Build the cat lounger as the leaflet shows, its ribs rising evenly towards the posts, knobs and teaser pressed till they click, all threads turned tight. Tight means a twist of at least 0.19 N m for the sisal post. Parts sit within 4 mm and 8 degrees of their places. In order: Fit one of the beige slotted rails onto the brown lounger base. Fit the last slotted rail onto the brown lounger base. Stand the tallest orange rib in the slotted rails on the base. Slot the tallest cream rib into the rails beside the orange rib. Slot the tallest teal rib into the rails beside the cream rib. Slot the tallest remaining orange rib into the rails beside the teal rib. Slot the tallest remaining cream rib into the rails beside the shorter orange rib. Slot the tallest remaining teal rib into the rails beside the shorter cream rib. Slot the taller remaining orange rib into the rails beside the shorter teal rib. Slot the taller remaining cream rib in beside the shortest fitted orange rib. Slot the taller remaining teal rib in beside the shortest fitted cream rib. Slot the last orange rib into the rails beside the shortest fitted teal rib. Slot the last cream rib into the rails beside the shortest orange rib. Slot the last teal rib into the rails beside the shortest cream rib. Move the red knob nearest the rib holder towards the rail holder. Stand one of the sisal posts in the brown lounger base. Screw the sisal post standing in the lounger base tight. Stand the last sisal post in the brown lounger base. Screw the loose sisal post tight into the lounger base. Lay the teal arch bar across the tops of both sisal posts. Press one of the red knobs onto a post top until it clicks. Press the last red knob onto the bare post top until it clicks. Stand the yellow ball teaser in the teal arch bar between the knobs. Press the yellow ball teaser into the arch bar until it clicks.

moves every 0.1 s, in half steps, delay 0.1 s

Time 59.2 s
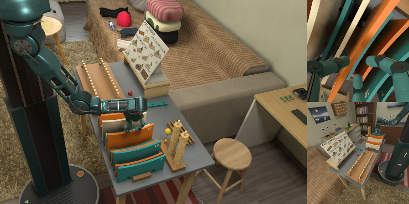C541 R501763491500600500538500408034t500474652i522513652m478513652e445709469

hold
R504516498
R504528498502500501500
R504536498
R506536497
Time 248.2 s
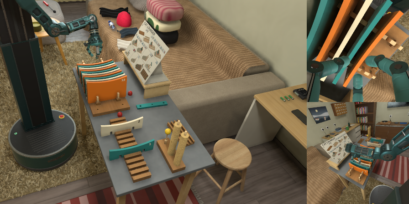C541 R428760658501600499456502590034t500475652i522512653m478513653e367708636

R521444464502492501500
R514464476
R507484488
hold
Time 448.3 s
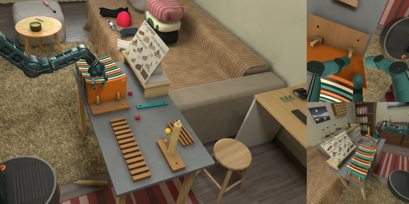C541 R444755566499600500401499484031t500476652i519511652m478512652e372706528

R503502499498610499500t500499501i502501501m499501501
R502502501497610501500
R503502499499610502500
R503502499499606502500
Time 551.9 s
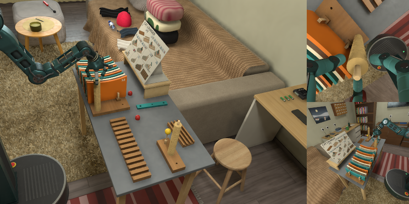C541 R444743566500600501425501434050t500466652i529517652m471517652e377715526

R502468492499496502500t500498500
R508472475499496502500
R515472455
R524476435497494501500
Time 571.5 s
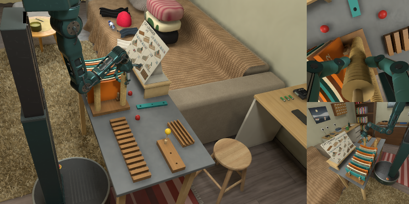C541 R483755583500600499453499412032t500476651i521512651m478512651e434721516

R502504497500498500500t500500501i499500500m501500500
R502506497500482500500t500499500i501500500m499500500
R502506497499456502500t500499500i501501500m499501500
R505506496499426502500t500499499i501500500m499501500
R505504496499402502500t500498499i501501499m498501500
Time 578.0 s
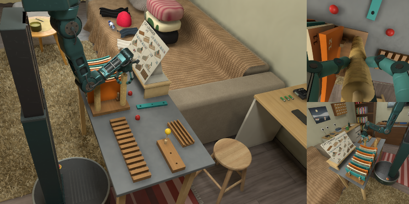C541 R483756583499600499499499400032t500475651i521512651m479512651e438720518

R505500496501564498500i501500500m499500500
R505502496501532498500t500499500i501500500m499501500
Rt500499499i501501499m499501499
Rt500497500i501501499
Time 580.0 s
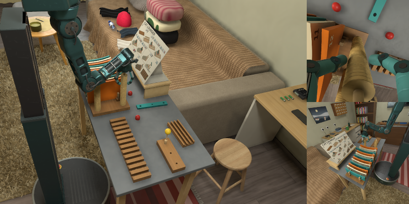C541 R483756582500600499529499404044t500470652i526515652m474515652e441719520

R505500496499424502500t500504500i496498500m503498500
R505502496499484502500t500504500i496498500m503498500
R502502497500542500500t500499500i501500500m503498500
R501502494500586500500t500509497i489493495m510494496
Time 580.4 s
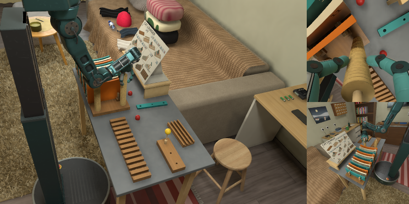C541 R483756583500600499571499430036t500474652i523513653m477513652e448717525

R501502494500608500500t500516493i480488489m520489490
R503502495500616500500t500518492i477487487m521488488
R503502495501616498500t500514494i482490491m516491492
R503500495501602498500t500504499i494497498m505497498
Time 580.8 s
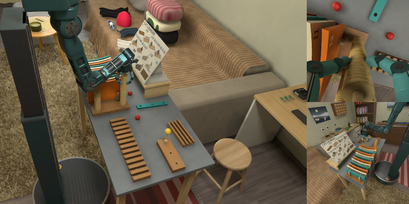C541 R483756583499600498510499401033t500475652i522512652m479512651e439720519

R503500495501576498500t500499500i501501500m499500500
R503500495501518498500t500498500i502501500m498501500
R503502495500458500500t500498500i502501500m498501500
R503502495500414500500t500498500i502501500m498501500
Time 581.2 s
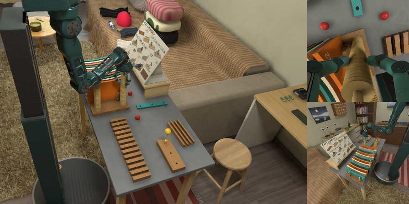C541 R483756583500600499462499408037t500473652i524514652m478513652e434721516

R505502496500394500500t500499500i498499500m501499501
R505502496499386502500t500504499i494497498m505497499
R505502496499386502500t500515495i482490492m517490492
R504502498501400503500t500523490i473484484m526485484
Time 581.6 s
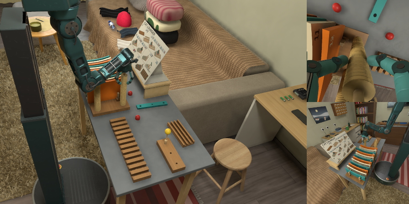C541 R483756582501600499530499404037t500472652i523513652m478513652e441719520

R504502498501424503500t500524488i470483481m528484481
R504500498499482502500i471483482m527485483
R502500497499542502500t500522489
R502500497500586500500t500520491i474485485m524487486
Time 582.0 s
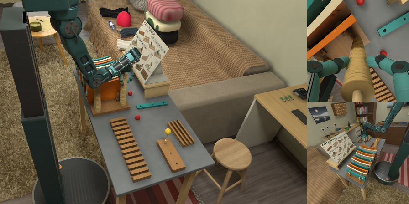C541 R483756582500600499571500430032t500475651i522512651m480512651e448717525

R502500497500608500500t500521490i473484484m525486485
R502500497500616500500t500522489i471483482m527485483
R505500496500614500500t500517492i477487487m521488488
R505500496501600498500t500506498i492495497m507496497
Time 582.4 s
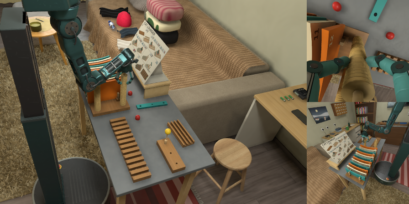C541 R483756583499600499510499400032t500475651i522512651m480511651e439720519

R505500496501576498500t500499500i501500500m499500500
R505500496501518498500t500499500i501501500
R505502496500458500500t500499500i501501500m499501500
R504504493499414502500t500498500i501501500m499501500
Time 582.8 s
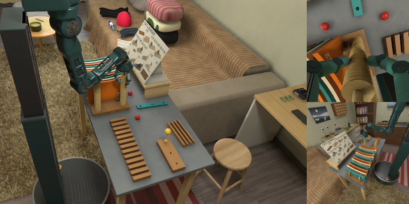C541 R483756583500600500461500408036t500473652i524514652m478513652e434721516

R504504493499392502500t500501501m498501501
R503504495499384502500t500503499i496498499m503498499
R504502498499386502500t500513495i483490493m516491493
R502502497499400502500t500522490i473484485m527485485
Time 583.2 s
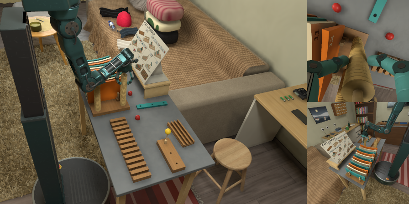C541 R483756583501600499530499405037t500473652i524514652m477513652e441719520

R502500497501424503500t500523489i471483482m529483482
R502500497501482503500m528484482
R502500497499542502500
R502500497500586500500
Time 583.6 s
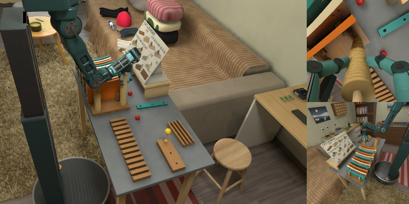C541 R483756583500600500571500430032t500475651i522512651m480512651e448717525

R502500497500608500500
R503500495500616500500
R503500495500614500500t500517492i478487488m521488488
R503500495501600498500t500506498i492495497m508496497
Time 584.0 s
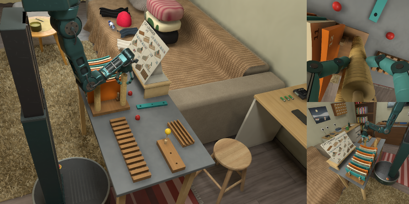C541 R483756583499600499510499401032t500475651i522512651m480512651e439720519

R503500495501576498500t500499500i501500500m499500500
R503500495501518498500t500499500
R503502495500460500500t500499500i501501500m499501500
R505502496499414502500t500498500i501501500m498501500
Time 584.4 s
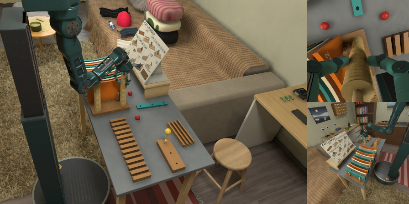C541 R483756583500600500462500408036t500473652i524514652m478513652e434721516

R506504494499392502500t500503499i496498499m503498499
R505504496499384502500t500513496i483490493m516491493
R505502496499386502500t500522491i473484485m527485485
R502500497501400503500t500524489i471483482m529483482
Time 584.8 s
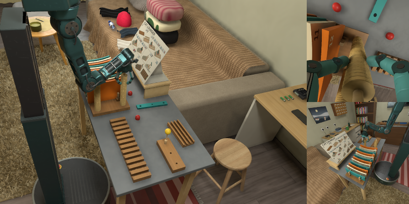C541 R483756583500600499530499404034t500474651i522513651m479512651e441719520

R502500497501424503500
R502500497499482502500i472484483
R502500497500542500500
R502500497500586500500i473484483
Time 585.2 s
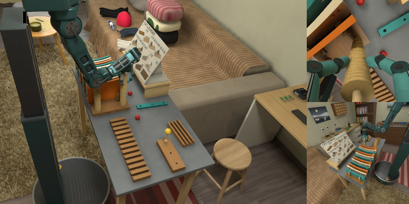C541 R483756583500600499572500430032t500475651i521512651m480512651e448717525

R503502495500608500500
R502502497500616500500
R503502495500614500500t500517492i479488489m522487488
R503500495501600498500t500506498i492496497m508495497
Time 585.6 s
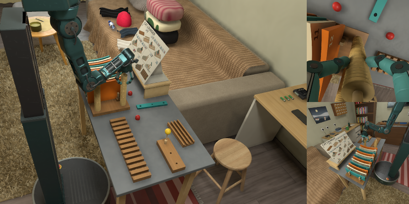C541 R483756583499600499510499400032t500475651i521512651m480512651e439720519

R503500495501576498500t500499500i501500500m499500500
R503502495501518498500t500499500
R503502495500458500500t500499500i501501500m499501500
R503504495497414501500t500498500i501501500m499501500
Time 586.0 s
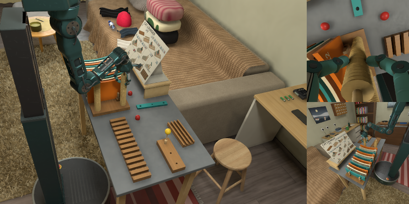C541 R483756583500600500462500408036t500473652i523513652m478513652e434721516

R505504496499394502500t500503499i496498499m503498499
R505502496499386502500t500513495i483490493m516491493
R505502496501386503500t500522491i473484485m526485485
R504500498501398503500t500524489i470483481m529483482
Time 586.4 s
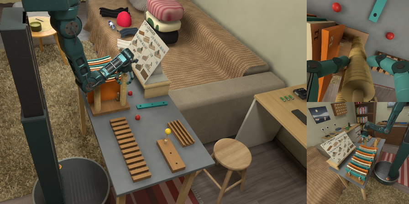C541 R483756582501600499529499404034t500474651i522513652m479512651e441719520

R504500498501424503500t500523489m528484482
R504500498499482502500
R502500497500542500500
R502500497498586499500
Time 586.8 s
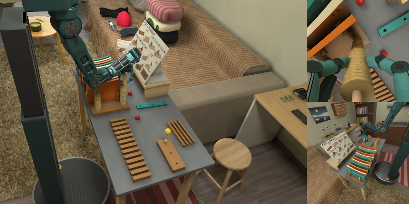C541 R483756582500600500571500430032t500475651i522512651m480512651e448717525

R502500497500608500500
R502500497500616500500
R503500495501614498500t500517492i478487488m521488488
R505500496501600498500t500506498i492495497m508496497
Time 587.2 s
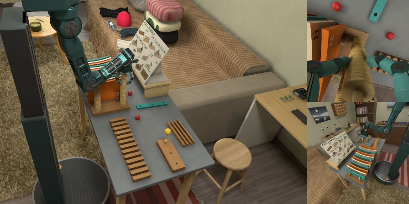C541 R483756582499600499510499400032t500475651i522512651m480511651e439720519

R505500496501580498500t500499500i501500500m499500500
R505500496500548500500t500499500
R505502496500518500500t500499500i501501500m499501500
Rt500498500i501501500m499501500
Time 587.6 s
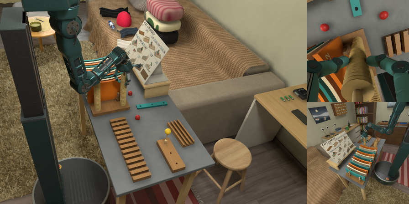C541 R483756583500600500454500411036t500473652i523514652m478513652e434721516

R503504495t500497500i502501500m498501500
Rt500498499m499501499
R503504495499496502500
R503504495499470502500t500499500i502501500m498501500
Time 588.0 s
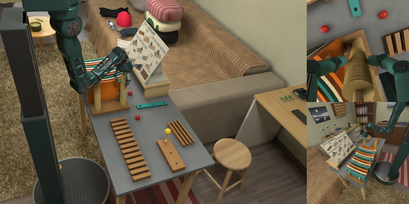C541 R483756583500600500453500412041t500470651i525514652m476514652e434721516

R504504493499440502500t500498501i502501500m497502501
R504502493500412500500m497502501
R505502496500394500500t500500501i498499500m500500501
R505502496501386503500t500503501i497498501m503498501
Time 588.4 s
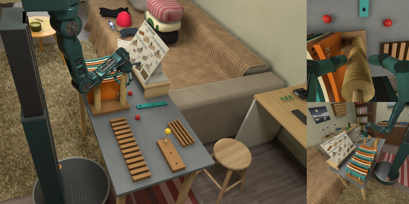C541 R483756583500600499489499401045t500469652i527516652m474515652e436720517

R505502496501386503500
R505502496499398502500t500505500i496498500m504498500
R504502498499424502500t500505500i496497500m504498500
R502500497499482502500t500505498i493496497m507496497
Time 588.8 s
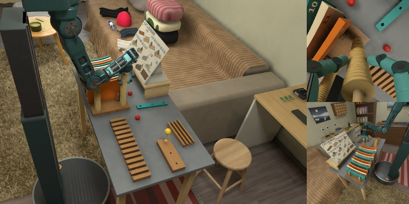C541 R483756583501600500562499422038t500472653i524514653m477514653e446718523

R500500496499542502500t500514494i482490491m518489491
R501502494500586500500t500521490i473485484m527484484
R501500494500608500500t500516493i478487488m522487488
R501500494500618500500t500517492i477487487m523487487
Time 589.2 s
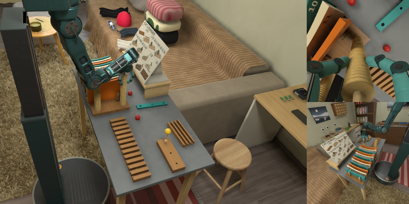C541 R483756583500600499549499413033t500476652i521512652m479512652e444718522

R503500495501616498500t500513495i482490491m518490491
R503500495501602498500t500504499i494496498m506496498
R501500494503578499500t500499500i501500500m499500500
R503500495503520499500t500499500
